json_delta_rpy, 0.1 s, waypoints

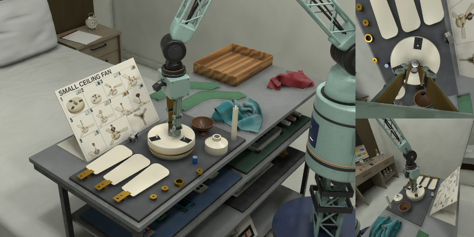R 718 153 908, -1 0 -100, 47 -89 -1, 27. Base. Camera 627 1719 1885, 4 -86 -51, -100 -5 0

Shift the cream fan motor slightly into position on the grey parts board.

{"arm": {"position": {"x": 8.0, "y": -3.1, "z": 1.0}, "rotation": {"roll": -0.5, "pitch": -0.5, "yaw": 2.5}, "grip": 0.08}, "base": {"forward": 0.0, "left": -0.3, "turn_left": 0.0}}
